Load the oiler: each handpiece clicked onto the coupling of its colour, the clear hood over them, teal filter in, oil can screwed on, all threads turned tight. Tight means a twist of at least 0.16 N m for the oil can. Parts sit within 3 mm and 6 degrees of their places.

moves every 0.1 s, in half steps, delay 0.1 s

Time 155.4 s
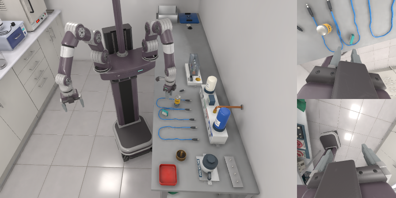C545 R379736461501600500407501462094e397628507 L532760507501600501446501416034e520639533

L487582487497506501500
L495562496
L498544499498502499500
L499524502498502499500
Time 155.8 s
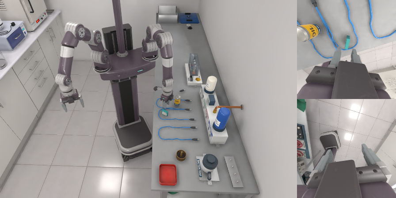C545 R379736461501600500407501462094e397628507 L528778503500600501443500418034e521655522

L499510502
hold
hold
hold
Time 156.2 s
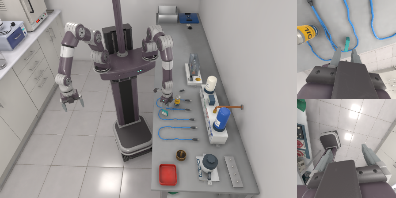C545 R379736461501600500407501462094e397628507 L528780503500600500442500418034e521656521

hold
L501498503
L503498505
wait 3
L499518502
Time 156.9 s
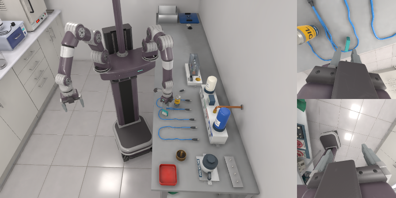C545 R379736461501600500407501462094e397628507 L528780503500600500442500418034e522656522

L497540501
L497554501
L498554499500498500500
L500544500
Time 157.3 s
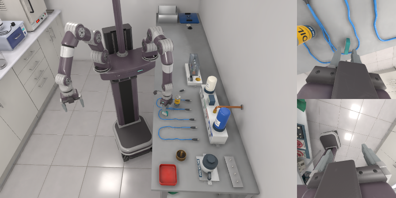C545 R379736461501600500407501462094e397628507 L528789503500600500442500418034e522665518

L501530503
L501516503
hold
hold
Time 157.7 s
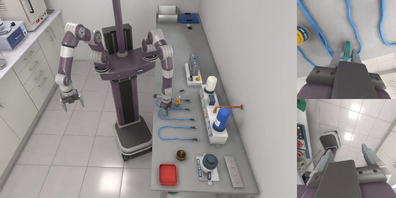C545 R379736461501600500407501462094e397628507 L528795503500600501443501418034e523669517

L499498502498500499466
hold
hold
L501498503
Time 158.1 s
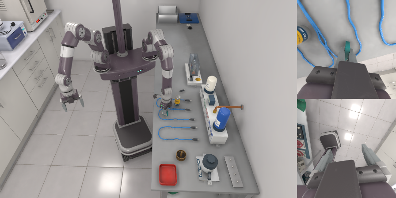C545 R379736461501600500407501462094e397628507 L528795503500600500443500418013e523669517

hold
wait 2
L501478503
L501454503500498500500
L503422505500488500500
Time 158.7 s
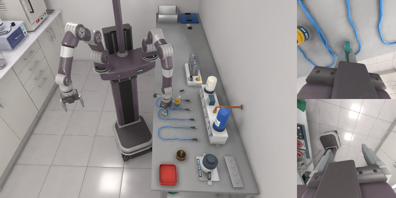C545 R379736461501600500407501462094e397628507 L528792503501600500443500418013e523668517

L503400509502478501500
L511384516502466501500
L521380526502458501500
L534386543500452500500
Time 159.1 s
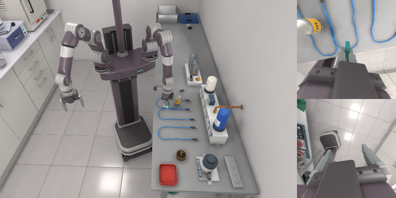C545 R379736461501600500407501462094e397628507 L529771505501600500459500409013e521650525

L546398559502450501500
L559422578502446501500
L569442590502442501500
L575466598502438501500
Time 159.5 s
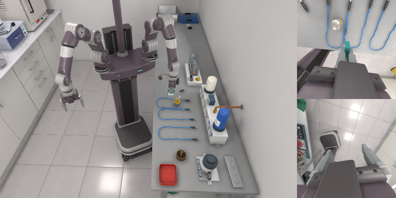C545 R379736461501600500407501462094e397628507 L539752518500600499495499400013e522633542

L576482603503438499500
L577494605503438499500
L576498607503436499500
L574500608503436499500
